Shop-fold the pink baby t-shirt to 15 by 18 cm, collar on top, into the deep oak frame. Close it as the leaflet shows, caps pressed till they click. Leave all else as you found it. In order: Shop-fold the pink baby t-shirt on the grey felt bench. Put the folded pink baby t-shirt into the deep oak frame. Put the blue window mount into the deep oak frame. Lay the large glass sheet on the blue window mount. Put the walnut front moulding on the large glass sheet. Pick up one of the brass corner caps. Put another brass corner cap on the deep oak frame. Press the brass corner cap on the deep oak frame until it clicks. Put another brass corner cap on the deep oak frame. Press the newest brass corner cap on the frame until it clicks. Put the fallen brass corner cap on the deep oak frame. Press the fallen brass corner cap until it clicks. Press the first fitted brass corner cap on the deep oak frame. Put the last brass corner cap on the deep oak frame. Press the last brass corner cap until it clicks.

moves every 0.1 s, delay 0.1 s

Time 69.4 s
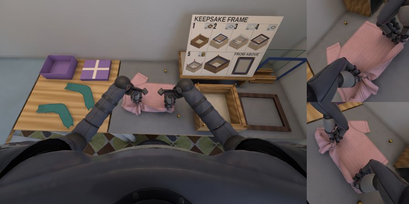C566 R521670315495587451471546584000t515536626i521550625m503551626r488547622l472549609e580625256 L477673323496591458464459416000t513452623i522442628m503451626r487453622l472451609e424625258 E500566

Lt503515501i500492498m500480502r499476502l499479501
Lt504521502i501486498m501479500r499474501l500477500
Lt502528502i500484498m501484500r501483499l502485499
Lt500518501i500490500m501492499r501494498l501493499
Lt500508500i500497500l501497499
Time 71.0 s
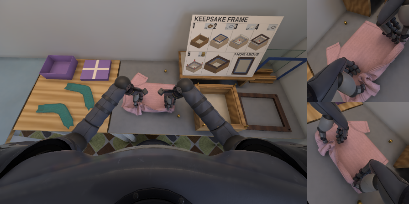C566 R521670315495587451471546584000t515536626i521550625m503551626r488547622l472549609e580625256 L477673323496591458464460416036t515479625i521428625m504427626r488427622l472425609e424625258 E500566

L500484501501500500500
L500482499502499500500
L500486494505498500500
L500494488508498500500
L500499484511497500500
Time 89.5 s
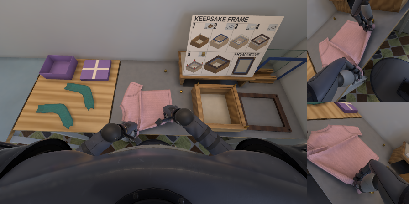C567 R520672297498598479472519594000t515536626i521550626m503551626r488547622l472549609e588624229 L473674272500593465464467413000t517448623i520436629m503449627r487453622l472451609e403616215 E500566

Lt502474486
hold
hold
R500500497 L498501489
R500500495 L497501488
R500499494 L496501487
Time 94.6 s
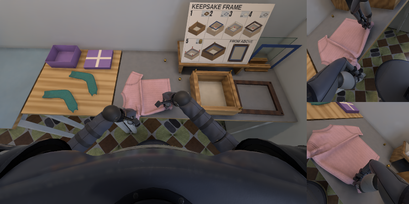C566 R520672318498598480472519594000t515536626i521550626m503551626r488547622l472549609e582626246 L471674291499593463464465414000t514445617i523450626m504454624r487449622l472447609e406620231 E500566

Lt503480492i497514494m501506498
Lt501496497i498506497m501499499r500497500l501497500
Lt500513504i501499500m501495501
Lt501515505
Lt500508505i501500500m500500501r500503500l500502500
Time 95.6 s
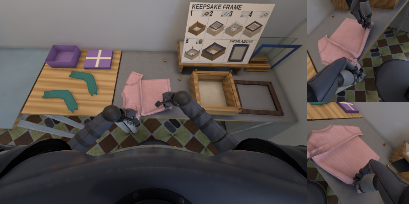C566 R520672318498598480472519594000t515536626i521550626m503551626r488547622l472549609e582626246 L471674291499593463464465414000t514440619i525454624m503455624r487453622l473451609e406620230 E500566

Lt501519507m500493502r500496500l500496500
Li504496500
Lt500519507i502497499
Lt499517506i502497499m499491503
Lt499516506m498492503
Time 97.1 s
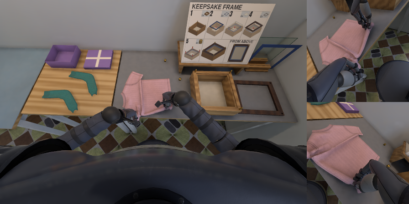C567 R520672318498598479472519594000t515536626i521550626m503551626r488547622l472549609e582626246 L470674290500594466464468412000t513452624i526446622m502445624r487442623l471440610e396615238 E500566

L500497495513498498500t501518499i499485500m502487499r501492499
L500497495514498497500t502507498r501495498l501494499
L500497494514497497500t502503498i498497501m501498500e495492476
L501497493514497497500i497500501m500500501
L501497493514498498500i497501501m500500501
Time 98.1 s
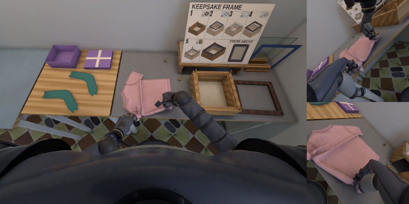C566 R520672318498598480472519594000t515536626i521550626m503551626r488547622l472549609e582626246 L471671287510598516472518406052t513487625i522420625m503420625r487420621l473418609e396609210 E500566

L500502500515497498500e525498465
L501501500515497497500e529498466
L501501500514497498500e532498469
L500502500513497498500e527499477
L500503500513498498500
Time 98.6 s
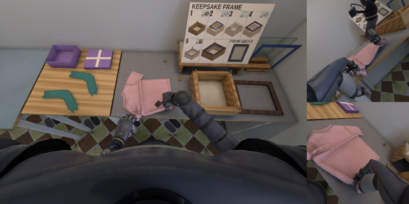C566 R520672318498598480472519594000t515536626i521550626m503551626r488547622l472549609e582626246 L472671288513590541477543413050t515486625i521421626m504421625r487420621l473418609e409607193 E500566

L501502500513498498500
L501501501514498497500
L501501502515498497500
L501501502513498498500
L501501500511498498500
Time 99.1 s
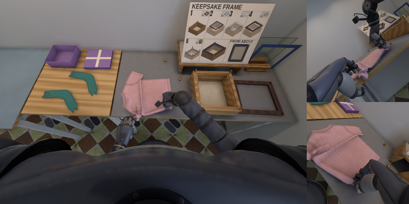C566 R520672318498598480472519594000t515536626i521550626m503551626r488547622l472549609e582626246 L472672289515576563483565426050t515486625i521421626m504421625r487420621l473418609e408609196 E500566

L501501500508499498500
L500501500505499499500
L500500500
L500500500501500500500
L500500500
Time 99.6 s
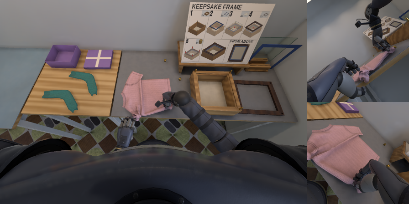C566 R520672318498598480472519594000t515536626i521550626m503551626r488547622l472549609e582626246 L473672290515567573486574434050t515486625i521421626m504421625r487420621l473418609e408612200 E500566

L500500500500500500500
hold
L501502503
L503505507
L504507510
L504507510
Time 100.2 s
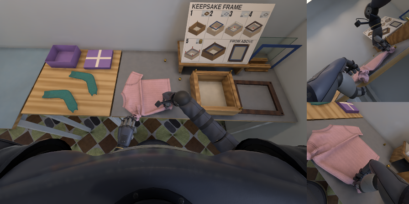C566 R520672318498598480472519594000t515536626i521550626m503551626r488547622l472549609e582626246 L473673291515567573486574435050t515486625i521421626m504421625r487420621l473418609e409613202 E500566

L503507509e508506504
L503507509
L503506509
L504506509
L503505506
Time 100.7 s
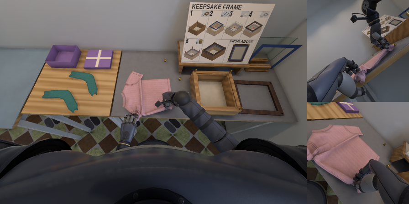C566 R520672318498598480472519594000t515536626i521550626m503551626r488547622l472549609e582626246 L475677296515567573486574435050t515486625i521421626m504421625r487420621l473418609e413617205 E500566

L501502503
hold
hold
hold
Lt500495500i500506500m500505500r500505500l500505500
hold
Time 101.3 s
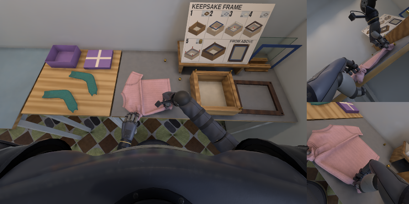C566 R520672318498598480472519594000t515536626i521550626m503551626r488547622l472549609e582626246 L476678298515567573486574435050t515486625i521421626m504421625r487420621l473418609e414618206 E500566

Lt500495500i500506500m500505500l500505500
Lt500495500i500507500m500505500r500504500l500505500
Lt500495500i500507500m500505500r500504500l500505500
Lt500495500i500507500m500505500r500504500l500505500
Lt500494500i500507500m500505500r500504500l500505500
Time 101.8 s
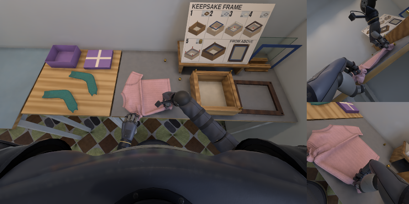C566 R520672318498598480472519594000t515536626i521550626m503551626r488547622l472549609e582626246 L476678298515567573486574435033t515478625i521431626m504429625r487427621l472426609e414618206 E500566

Lt500494499i500507499m500505500r500504500l500505500
Lt499494499i500507499m500505500r500504500l500505500
Lt499495500i500507500m500505500r500504500l500505500
Lm500505500r500504500l500505500
Lt500497500i500505500m500505500r500504500l500505500
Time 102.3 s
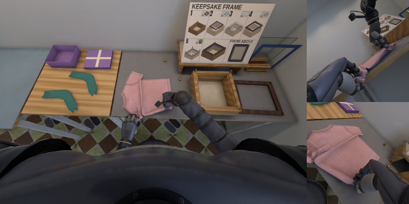C566 R520672318498598480472519594000t515536626i521550626m503551626r488547622l472549609e582626246 L476678298515567573486574435017t515470624i521441626m504436625r487433621l472434609e414618206 E500566

Lt500495500i500507500m500505500r500504500l500505500
Lt500494500i500507500m500505500r500504500l500505500
Li500507499m500506500r500504500l500505500
Lt500494500i500506498m500506500r500504500l500505500
Lt500493499m500506499r500504500l500505500
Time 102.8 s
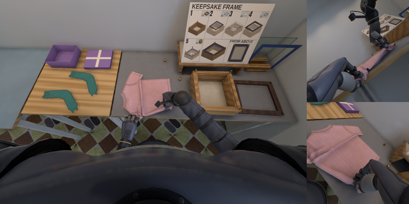C566 R520672318498598480472519594000t515536626i521550626m503551626r488547622l472549609e582626246 L476678298515567573486574435004t515465625i522449626m504443626r487440621l472442609e414618206 E500566

Lt500492499m500507499r500504500l501505500
Lt500495499m500507499r500504500l501505500
Lm500507499r500504500l500505500
Lt501486496i498506498m500504497r500509500l500503500
Lt503474490i498512495m501507495
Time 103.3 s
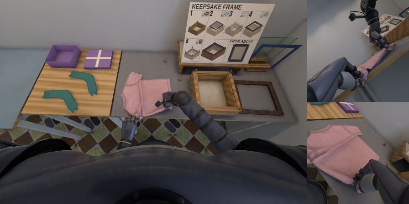C566 R520672318498598480472519594000t515536626i521550626m503551626r488547622l472549609e582626246 L476678298515567573486574435001t514465626i522450626m504448627r487446621l472450609e414618206 E500566

Lt504464484i497518492m501510494
Lt505464483
hold
Li496519491m502512494
hold
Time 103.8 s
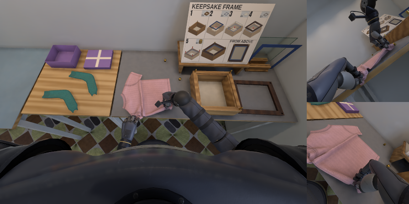C566 R520672318498598480472519594000t515536626i521550626m503551626r488547622l472549609e582626246 L476678298515567573486574435000t514459625i523449626m503447626r487453621l472451609e414618206 E500566

hold
hold
hold
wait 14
L500500498
L499500496
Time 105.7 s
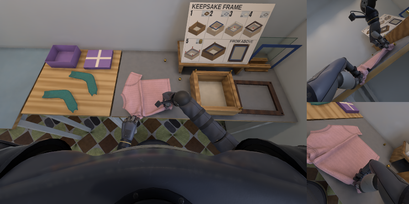C566 R520672318498598480472519594000t515536626i521550626m503551626r488547622l472549609e582626246 L476678298515567573486574435000t515458624i523449626m505447627r487453621l472451609e414618206 E500566

L499500495
L499500494
L499499494
L499499494
hold
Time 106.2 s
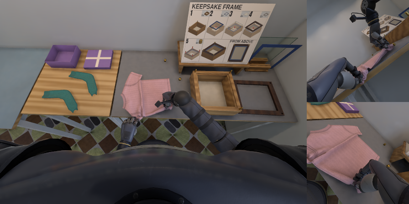C567 R520672318498598479472519594000t515536626i521550626m503551626r488547622l472549609e582626246 L475677296515567573486575435000t514458624i523449626m506445628r487453621l472451609e413617205 E500566

L500500496
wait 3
L500500495
L500500493
L500500491
L500500491t505469484
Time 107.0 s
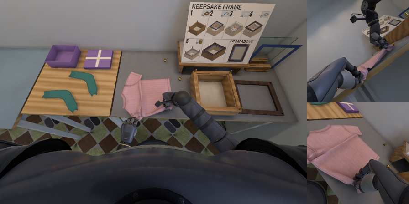C567 R520672318498598479472519594000t515536626i521550626m503551626r488547622l472549609e582626246 L475677294515567573486575435000t514458624i523449626m506444628r487453621l472451609e412616205 E500566

L500500491
L500500492
hold
hold
L500499496
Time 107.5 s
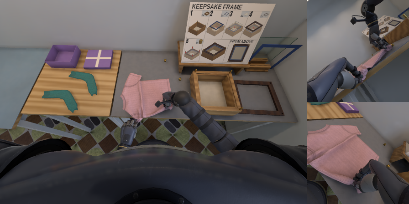C567 R520672318498598479472519594000t515536626i521550626m503551626r488547622l472549609e582626246 L475677292515567573486575435000t512456624i522450626m506442629r487453621l472451609e412616204 E500566

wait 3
L500500494
L500500492
L500500490
L501500489
hold
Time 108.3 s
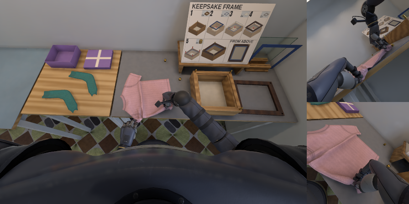C567 R520672318498598479472519594000t515536626i521550626m503551626r488547622l472549609e582626245 L475677291515567573486575435000t511456624i522450626m506442629r487453621l472451609e412615203 E500566

L501499492
hold
hold
L501499490
L501499488
L501499486
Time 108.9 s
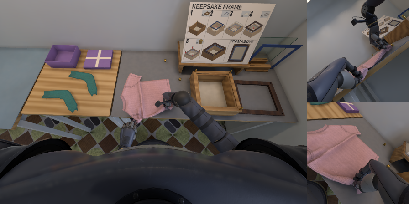C567 R520672318498598479472519594000t515536626i521550626m503551626r488547622l472549609e582626245 L475677289515567573486575435000t511454623i522451625m506443629r487453621l472451609e412615202 E500566

L501499488
hold
Lt508473486
hold
hold
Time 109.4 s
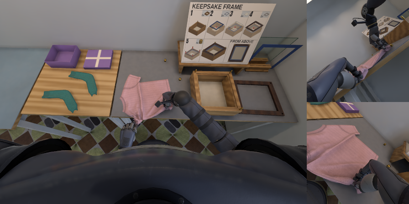C567 R520672318498598479472519594000t515536626i521550626m503551626r488547622l472549609e582626245 L475677288515566573486575435000t511454623i522451625m506442629r487453621l472451609e411615201 E500566

L501499489
L501499486
L501499484
L500498488i498512494
hold
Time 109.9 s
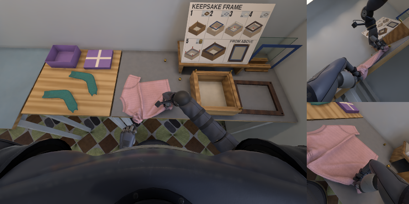C566 R520672318498598480472519594000t515536626i521550626m503551626r488547622l472549609e582626246 L475677284515567573486574435000t511449621i521457623m506444628r487453621l472451609e411614201 E500566

hold
Lt505499500i500498500m499508496r500496500l500496500
hold
Lt506489495i500504498m499511494
Lt506487494
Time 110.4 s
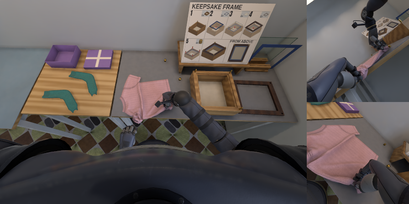C566 R520672318498598480472519594000t515536626i521550626m503551626r488547622l472549609e582626246 L475677284515567573486574435000t510450621i521455623m504444628r487450621l472448609e411613200 E500566

L500500501t505494498i500501500m500509496
Lt504503501i500496501m500506497
Lt503505502i501495502
Li501496502m501505498
Lt503502501i501497502m501505498
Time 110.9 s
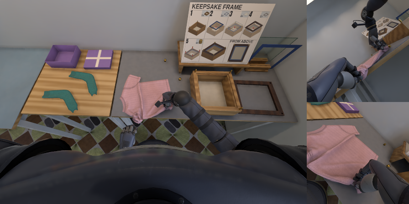C566 R520672318498598480472519594000t515536626i521550626m503551626r488547622l472549609e582626246 L475677284515567573486574435000t510451622i521454624m503445627r487450621l472447609e411613201 E500566

Lt503503501
Lt503504501i501496501
Lt503503501i501497501
Lt503502501
L499502501t502504501i501495502m500502498r500497501l500498500
L496505502t502515503i502487504m500491501r500489501l500492501
L491509502t502523502i502477503m499485499r500483501l499480500
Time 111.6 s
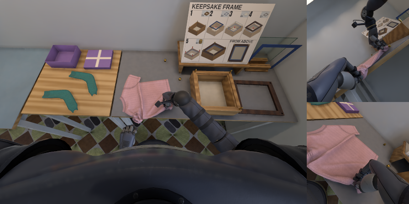C566 R520672318498598480472519594000t515536626i521550626m503551626r488547622l472549609e582626246 L474678284515567573486574435000t511453621i522453625m503445627r487448622l472446609e411613201 E500566

L487513502t502524502i501476501m500484500r501481500l500483500
L485517504t501517500i500484500m501489499r501489499e499503507
L483519504i499491499m501493499r500492499l501492499
L484518504t501504500i498497499
L486516504m500498499
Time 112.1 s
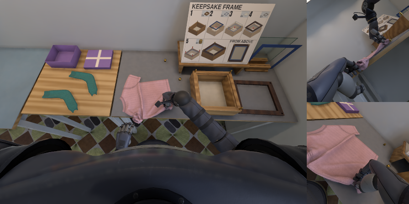C566 R520672318498598480472519594000t515536626i521550626m503551626r488547622l472549609e582626246 L467686286515567573486574435039t513480624i523426627m504426626r488427621l472425609e410615205 E500566

L490512502l500499500
L493508501
L496504500t501500500i499500499
hold
hold
